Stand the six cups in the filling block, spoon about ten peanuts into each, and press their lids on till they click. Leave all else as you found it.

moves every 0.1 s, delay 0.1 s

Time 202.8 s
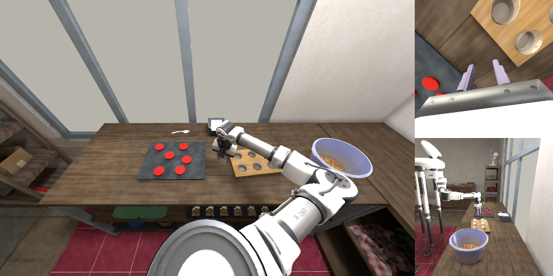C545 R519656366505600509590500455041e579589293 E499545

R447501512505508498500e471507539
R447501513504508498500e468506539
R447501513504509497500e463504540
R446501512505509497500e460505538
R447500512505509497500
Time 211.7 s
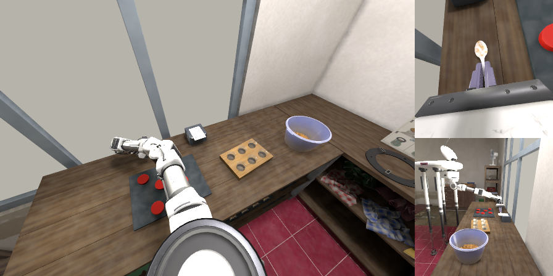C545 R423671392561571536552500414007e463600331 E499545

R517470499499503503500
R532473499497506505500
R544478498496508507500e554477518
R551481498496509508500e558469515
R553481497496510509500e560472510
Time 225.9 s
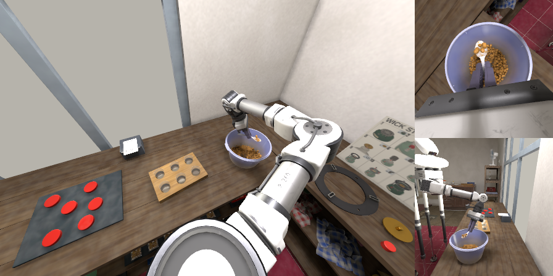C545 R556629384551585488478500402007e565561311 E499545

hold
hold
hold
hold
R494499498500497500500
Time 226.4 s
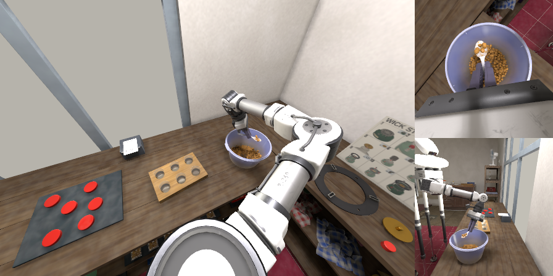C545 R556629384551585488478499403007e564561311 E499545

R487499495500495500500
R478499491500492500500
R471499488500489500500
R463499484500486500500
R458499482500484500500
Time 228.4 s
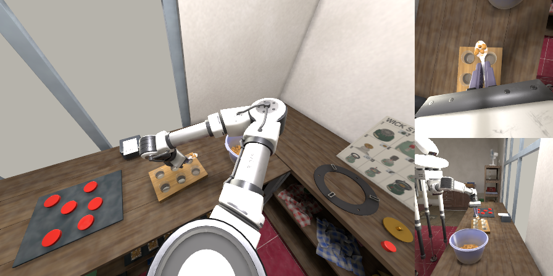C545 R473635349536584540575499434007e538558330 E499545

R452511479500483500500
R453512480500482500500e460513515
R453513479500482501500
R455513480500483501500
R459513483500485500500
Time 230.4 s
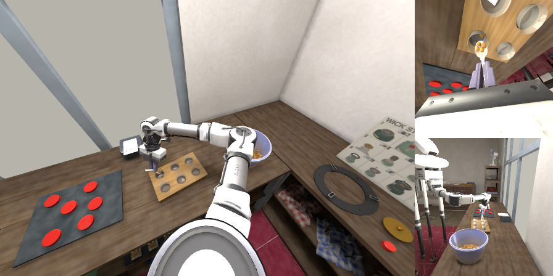C545 R435647344484593466591500460007e530589335 E499545

R503499510474506513500
R503500510474506514500
R503502510475507514500
R504503510476507515500
R505504509477506515500
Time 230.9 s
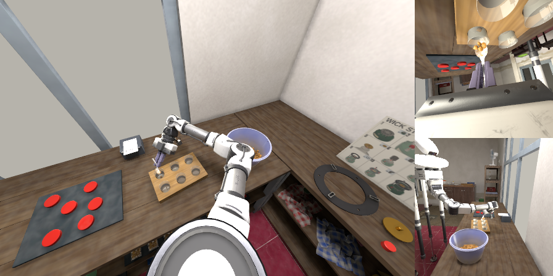C545 R437647349459561432586500448007e530607331 E499545

R505504507480505514500
R505504505484504511500
R504503504489503508500
R502502503492502505500
hold
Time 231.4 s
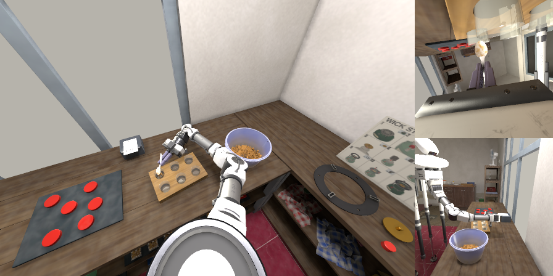C545 R439648353443525422581501441007e526620327 E499545

R500501500499501501500
hold
R500500500500500500500
hold
hold
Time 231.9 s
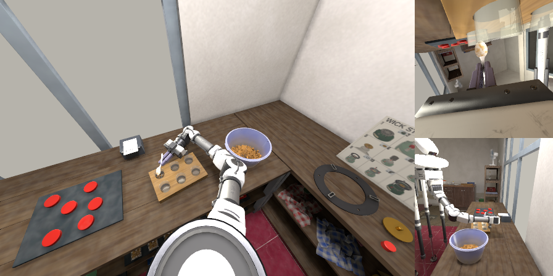C545 R439649354441521422580500440007e525621326 E499545

R500494499502499498500
R499486499506498496500
R500477499510498493500
R504472500511500491500
R516472504510506492500
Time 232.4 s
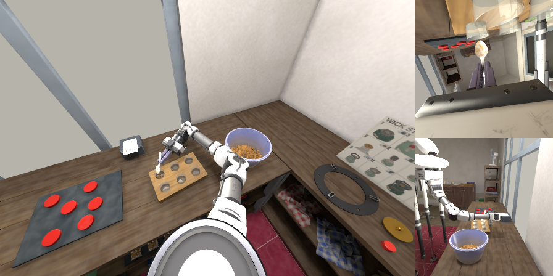C545 R439643353444530423581500442007e528617328 E499545

R530474510509513493500
R541476515507518493500
R546477516506520494500
R548480517506520494500e548482472
R549481517505520493500
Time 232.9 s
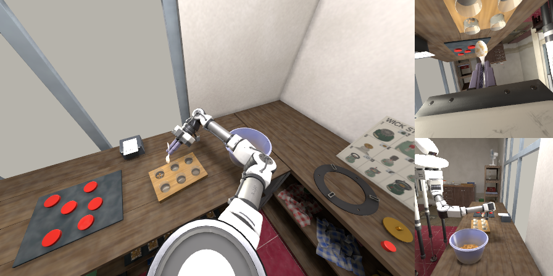C545 R455630358434549443565500424007e550607320 E499545

R551483517504520492500
R552485517504521492500
R552487518503521492500
R553489518502520492500
R554491518502520491500
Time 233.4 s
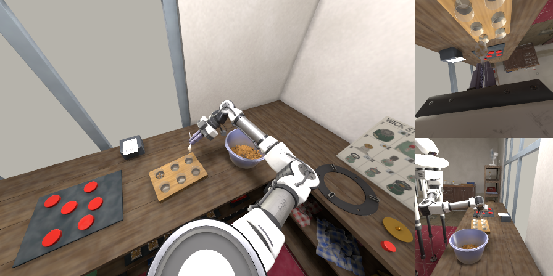C545 R482622368426562474533500405007e570598304 E499545

R555493518502520491500e522477472
R556495517501520491500e518479475
R556498517500520491500e515481476
R556500518499521491500e512483479
R557502517499521490500
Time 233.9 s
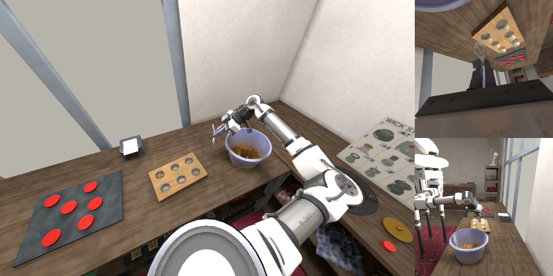C545 R511618377433574502496500400007e580587291 E499545

R557505516498520490500
R556508516498520491500
R553515515497519493500
R546522514498517494500
R528534509499511497500
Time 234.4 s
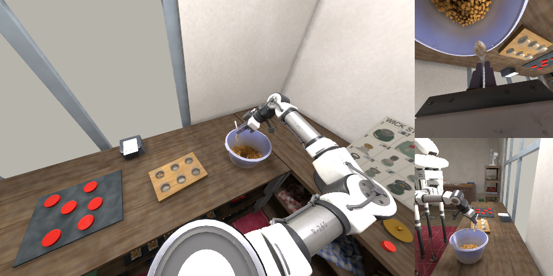C545 R541622386450584521460499408007e584580284 E499545

R511543504501505501500
R501544502
R499538501501501501500
R499533500
R500530499
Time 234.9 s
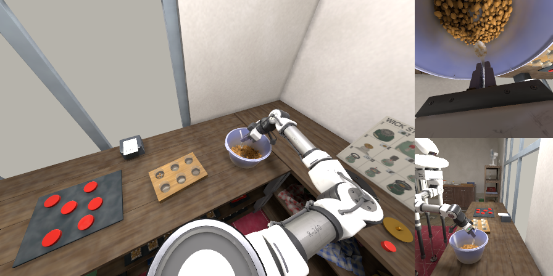C545 R548641388453584526451500413007e584590282 E499545

R502526499
R504522498
R506518496498500497500
R507515496496500492500
R506510497493500487500
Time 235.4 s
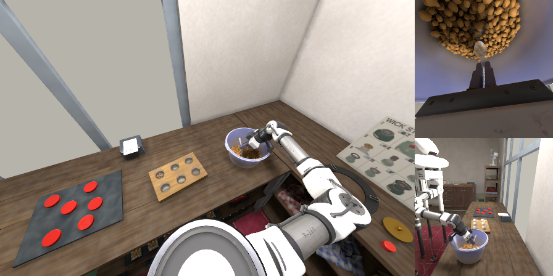C545 R550655387454585526451500413007e583596282 E499545

R505506497491500484500
R504504497490500483500
R505504497490500483500
R506505497491500483500
R507506496490500483500
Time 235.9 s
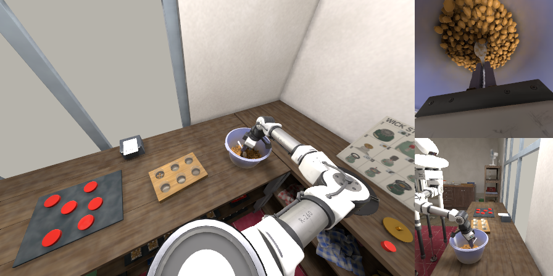C545 R552658386479597512451500413007e580585291 E499545

R508506495490500483500
R510506495490500483500
R512506493490500483500
R512503492490500483500
R510494494492500485500
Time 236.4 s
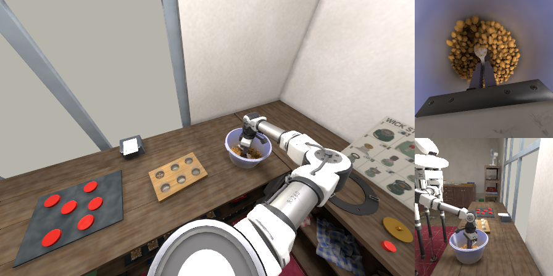C545 R557662383509599494450499413007e574577302 E499545

R507485497493499488500
R504480499495498490500
R500477500495497492500
R498473501496494492500
R496470503496491492500
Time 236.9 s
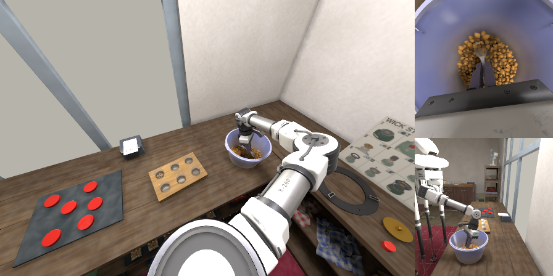C545 R560654381530594484452500412007e568570309 E499545

R495467504497489492500
R494466504497489493500
R493466503497490493500
R492467504498490494500
R494474503498492495500
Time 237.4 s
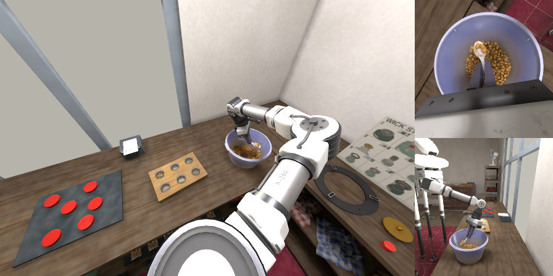C545 R558637383545588485469500405006e563558312 E499545

R496483501498495497500
R498491501499497498500
R499496501
hold
hold
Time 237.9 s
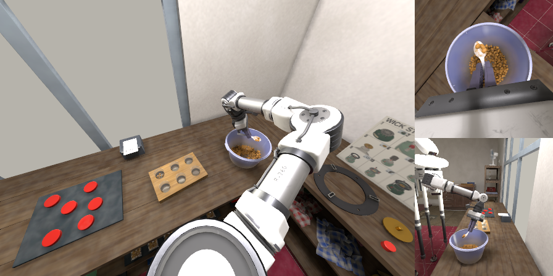C545 R556629384551585488478500402006e561553312 E499545

hold
hold
hold
hold
hold
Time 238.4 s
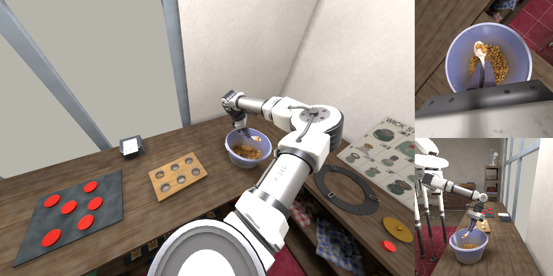C545 R556629384551585488478500402006e561553312 E499545

R494500498
R486500495499500500500
R477499492498501501500
R470499489497501501500
R462499486496501501500
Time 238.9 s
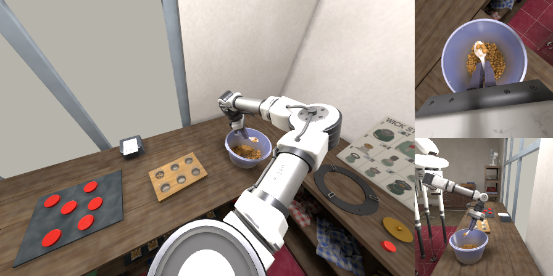C545 R550629382551585487477498403006e560552313 E499545

R456500484496502501500
R452501483496502502500
R451502482496502502500
R451502483496502502500
R451503483495502502500
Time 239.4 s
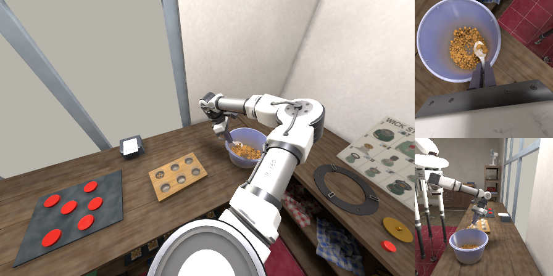C545 R527629374548585480475491404006e554552318 E499545

R452504483495502502500
R452505482495502501500
R451505482496502501500
R451506482496501502500e473503516
R452507483495501502500e469498515
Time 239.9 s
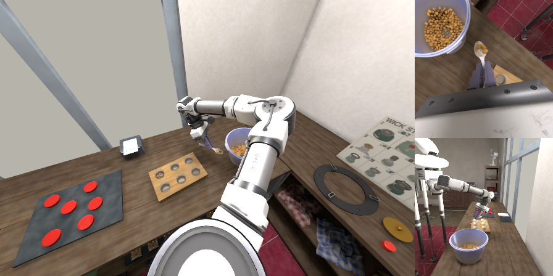C545 R502631364545584471472483406006e543556327 E499545

R452507483495502502500e468501515
R452508483496502501500
R452509482496502501500
R452509483496502502500
R452509483495502502500e464508511
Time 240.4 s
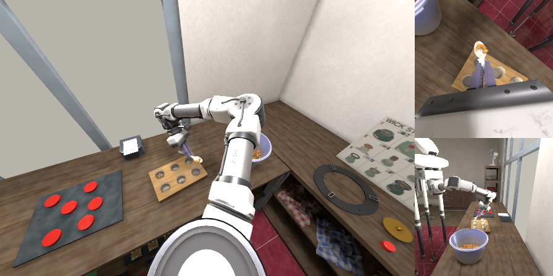C545 R476635355543583463470475408006e526559335 E499545

R452511482495502502500e461503509
R453511483496502501500
R453512483496501502500
R453513483496501502500
R455513484496502501500
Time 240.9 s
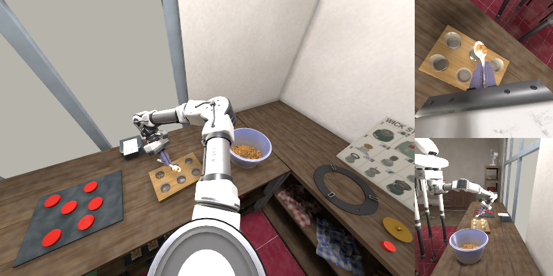C545 R451641346539580455468467412006e507564340 E499545

R460513484496502501500
R471516486497501502500
R484519488499501504500
R498521490501500505500
R507519492503500507500
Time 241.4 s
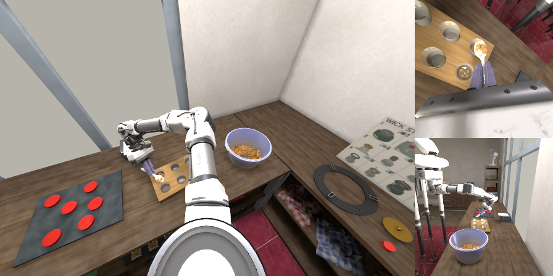C545 R433649338536579450467460414006e494573341 E499545

R509510496506500512500
R506500498509501518500e547495498
R505493499512501523500
R506491498513500526500
R507491498514500527500
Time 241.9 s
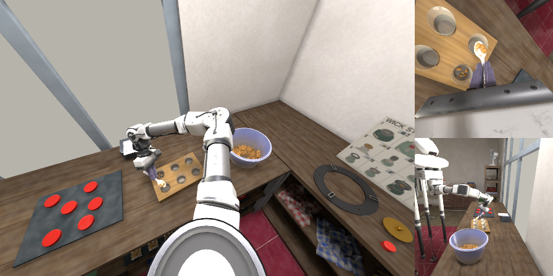C545 R437653336514591461476464410006e513572340 E499545

R508492497513500526500
R509493496513500526500
R510493496513500527500
R511495496513500527500
R511496495513500526500
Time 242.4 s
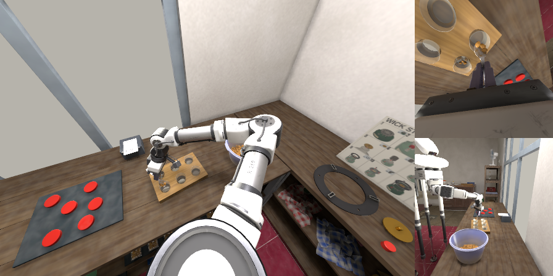C545 R441649334468593484490480402006e547573328 E499545

R511497495513500526500
R511498495513500526500
R511500495513500526500
R511501494513500526500
R511502494513499526500
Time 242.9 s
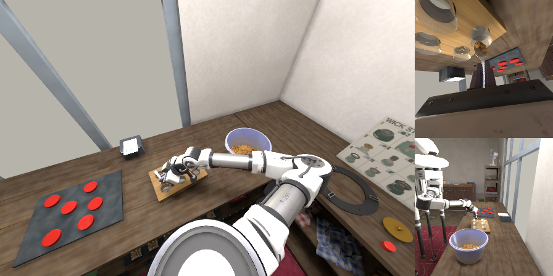C545 R447647331428569504495501400006e574590301 E499545

R511503494512499525500e513561427
R509504496511500522500e499569428
R506504497509500518500e488563437
R504503497507499512500
R503502498505499508500
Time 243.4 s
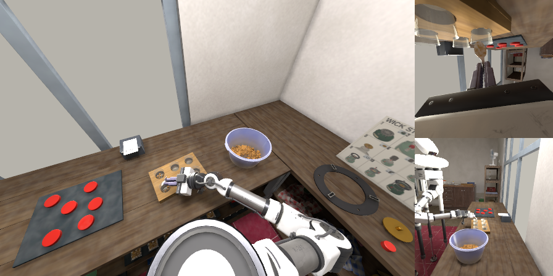C545 R452648329407532515490518402006e578621265 E499545

hold
R501500500501500502500
hold
hold
hold
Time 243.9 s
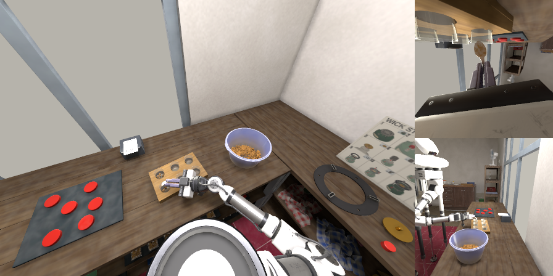C545 R453649328404524516489522403006e575629257 E499545

R499494500498500496500
R499486502496500492500
R499478505494500487500
R501475510493500483500
R507480521495499478500
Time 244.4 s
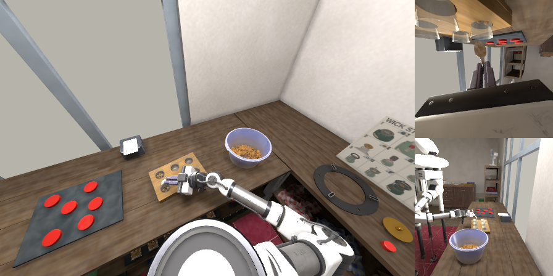C545 R453644329407535515491518402006e581615269 E499545

R515488533496499476500
R520493540497499475500
R522495542497499474500
R522498542498498473500
R523500542498498473500
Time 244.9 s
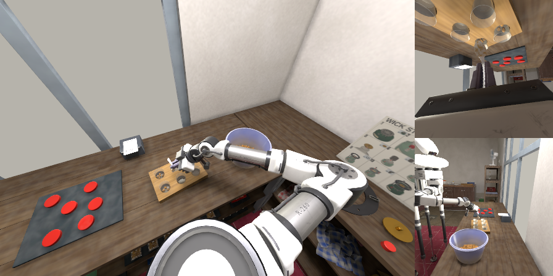C545 R460637346430571509500512401006e578578296 E499545

R524503542499498473500
R524505542500497473500
R524508542500497473500
R524511542501497474500
R524514541501497474500
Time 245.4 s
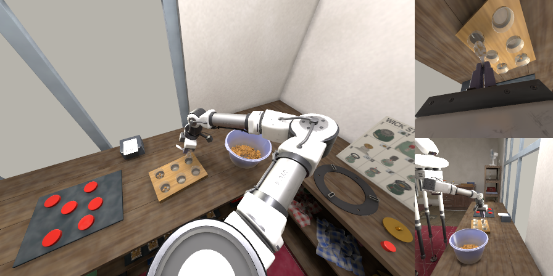C545 R472639368472596505510508401006e560558315 E499545

R525518541502496473500
R524521540503496473500
R523524538503496473500
R522527536503495473500
R522529535504495473500
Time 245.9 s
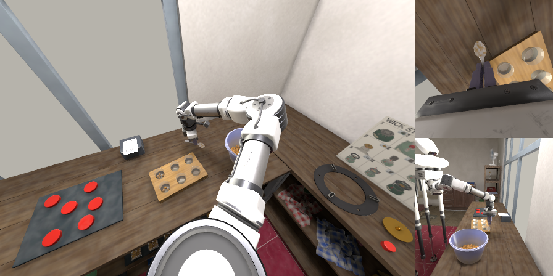C545 R484648389518598507519504402006e537556330 E499545

R521531533505495474500
R518530529505495476500e460532516
R515527521504496481500e474537511
R512524513503497486500e483530506
R510523506502498490500e489527504
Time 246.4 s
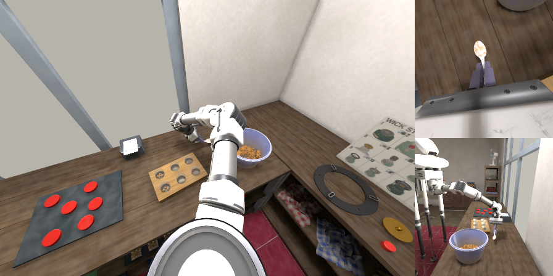C545 R494661406556581517528501404006e516569339 E499545

R507521503502499492500e493527503
R507519502502499493500
R505514501502499495500e497519501
R503508500501500497500e502515499
R502504500500500499524e502511500
